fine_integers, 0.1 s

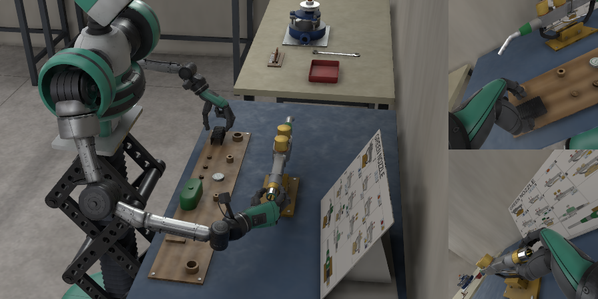R 525 -138 930, 1 100 -5, 100 -1 10, 33, tips 14 25 124, 24 72 126, 6 73 125, -10 41 66, -22 39 59. L 267 315 857, 3 -23 -97, -100 -6 -1, 52, tips 15 -13 124, 24 -80 125, 6 -80 125, -10 -40 66, -22 -40 59. Base. Camera 731 -1568 1969, -19 83 -53, 98 21 -3
52549,-13761,93046,-12058,-13088,-12655,3266,1449,2510,12447,2398,7218,12554,632,7334,12509,-956,4061,6621,-2172,3939,5914,26692,31532,85667,21669,-20451,2692,5213,1547,-1304,12428,2380,-8015,12541,621,-8019,12483,-998,-4047,6620,-2185,-3958,5930,0,0,0

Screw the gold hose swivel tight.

52628,-13859,93000,-13420,-10975,-10348,1433,1649,4210,11947,2298,6018,12254,632,6333,12209,-956,4061,6321,-2072,3939,5613,26732,31530,85662,21670,-20450,2687,5214,1531,-1290,12431,2376,-8020,12539,617,-8028,12481,-1000,-4059,6614,-2165,-3981,5926,-2,6,2
